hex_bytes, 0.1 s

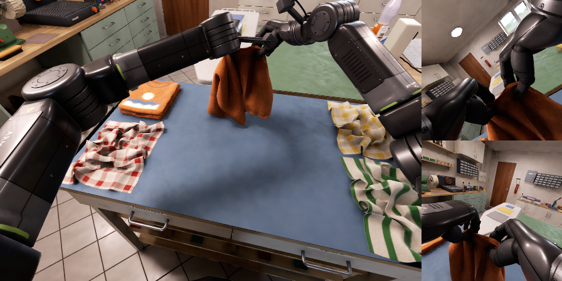R 132 268 591, -49 85 22, -5 -27 96, 3, tips 16 41 122, 21 59 125, 4 60 124, -13 57 122, -28 58 110. L 67 269 609, 10 85 52, -16 53 -84, 0, tips 14 -42 123, 21 -56 125, 5 -57 126, -13 -52 122, -28 -54 109. Base. Head 9 46. Camera 1396, 0 74 67, 100 1 0

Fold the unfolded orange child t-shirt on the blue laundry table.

800800800800800800FFF800800800800800800800800800800800800800800800800800800800800800FEA800800800800800800800800800800800800800800800800800800800800
